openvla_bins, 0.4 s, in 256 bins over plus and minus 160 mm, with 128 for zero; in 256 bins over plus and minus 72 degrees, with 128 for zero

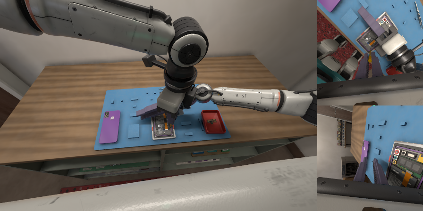R -73 40 511, -90 32 32, 44 49 75, 20. L 46 45 414, 0 58 81, 47 -72 51, 10. Base. Head -8 54. Camera 495, 0 -58 -81

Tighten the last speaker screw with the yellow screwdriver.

128 128 128 128 128 128 40 128 127 127 128 128 128 0 128 128 128 128 128
